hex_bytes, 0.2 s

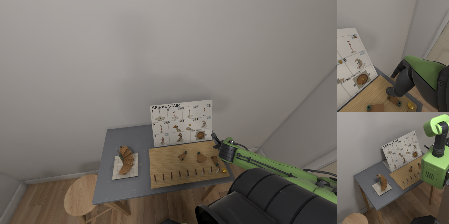R 283 680 398, -23 90 36, 87 3 49, 18, tips 15 24 125, 15 70 126, 6 43 74, -10 40 66. Base. Head -29 46. Camera 862, 0 72 70, 100 0 0

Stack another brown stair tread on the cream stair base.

77C8228D79257D15E9D2A800800800800800800800800800800800800800800800800800
